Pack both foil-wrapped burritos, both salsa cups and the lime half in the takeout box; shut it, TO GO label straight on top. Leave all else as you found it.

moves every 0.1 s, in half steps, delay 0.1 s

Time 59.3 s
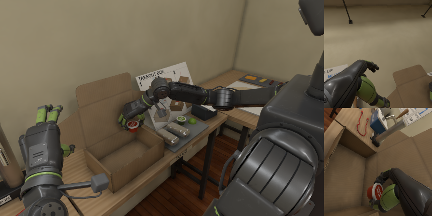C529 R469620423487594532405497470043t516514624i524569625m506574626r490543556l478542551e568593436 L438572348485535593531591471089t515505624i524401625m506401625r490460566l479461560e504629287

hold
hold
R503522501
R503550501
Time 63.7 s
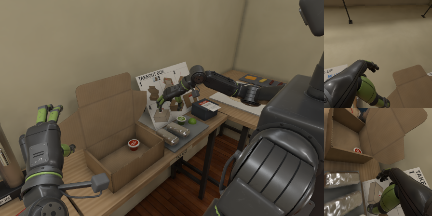C529 R515618461495597525400495499075t515502624i524592625m506592625r490540566l478539560e613596454 L438572348485535593531591471089t515505624i524401625m506401625r490460566l479461560e504629287

R577534560496510498500
R559536548497506499500
R539530532
R520518516500502500500
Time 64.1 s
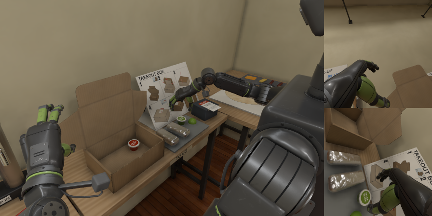C529 R528626472497597523400496504075t515502624i524592625m506592625r490540566l478539560e627597454 L439572348485535593531591471089t515505624i524401625m506401625r490460566l479461560e504629287

hold
hold
hold
hold
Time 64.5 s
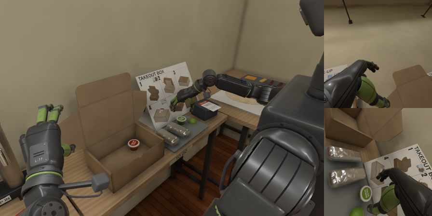C529 R529626473497597523400496505075t515502624i524592625m506592625r490540566l478539560e628597454 L438572348485535593531591471089t515505624i524401625m506401625r490460566l479461560e504629287

R502498499
hold
R501500497
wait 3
R503516501t500505500i500493500m500495500
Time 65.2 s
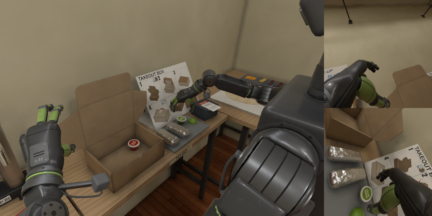C529 R529627472498597523400496505075t515502624i524592625m506592625r490540566l478539560e627597454 L438572348485535593531591471089t515505624i524401625m506401625r490460566l479461560e504629287

R504536502
R504554502t500505500i500493500m500495500
R502562503t500505500i500494500m500495500
R500554504t500504500i500494500m500495500
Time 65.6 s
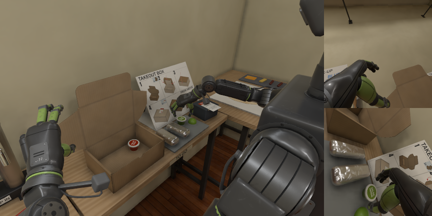C529 R529638473498597523400496505063t515507624i524584625m506587625r490540566l478539560e629601451 L438572348485535593531591471089t515505624i524401625m506401625r490460566l479461560e504629287

R500538504t500504500i500494500m500495500
R503518501t500504500i500495500m500495500
Rt500504500i500495500m500495500
Rt500504500i500495500m500495500
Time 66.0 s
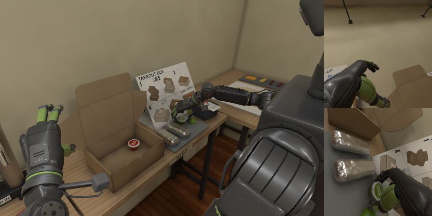C529 R529643474498597523400496505051t515512624i524577625m506580626r490540566l478539560e629603450 L438572348485535593531591471089t515505624i524401625m506401625r490460566l479461560e504629287

Rt500504500i500496500m500495500
Rt500504500i500496500m500495500
Rt500499500i500496501m500500499
Ri500496500
Rt500505500i499500500m500497499
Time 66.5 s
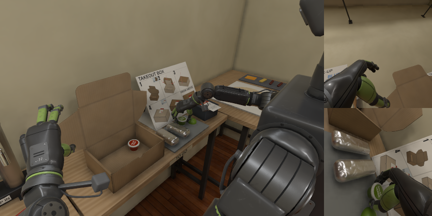C529 R529643474498597523400496505047t515512624i524572626m506578625r490540566l478539560e629603450 L438572348485535593531591471089t515505624i524401625m506401625r490460566l479461560e504629287

Rt500511499i499499499m500494499r500501498l501501498
Rt501515498i499498499m500493499r500500497
R500496500i499496499l501501497
R500482500t500512499i499494499m500492499r500500497
